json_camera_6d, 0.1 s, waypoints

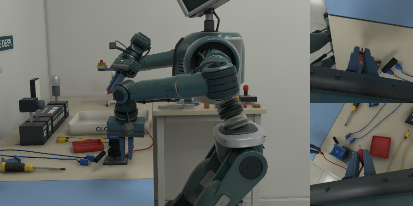R -154 -51 1590, -49 84 -25, -61 -12 78, 11. L -86 160 1367, -1 92 39, -100 -4 6, 11. Base. Camera 466, -2 -98 -18
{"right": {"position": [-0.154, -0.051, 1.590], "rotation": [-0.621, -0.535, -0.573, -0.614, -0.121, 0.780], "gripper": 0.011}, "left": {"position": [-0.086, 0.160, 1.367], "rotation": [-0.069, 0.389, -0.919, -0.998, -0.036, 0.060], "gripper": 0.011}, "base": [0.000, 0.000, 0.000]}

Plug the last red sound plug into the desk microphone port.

{"right": {"position": [-0.167, -0.066, 1.610], "rotation": [-0.606, -0.527, -0.596, -0.645, -0.114, 0.756], "gripper": 0.000}, "left": {"position": [-0.102, 0.103, 1.371], "rotation": [-0.196, 0.393, -0.898, -0.979, -0.135, 0.154], "gripper": 0.000}, "base": [0.000, 0.001, -0.001]}
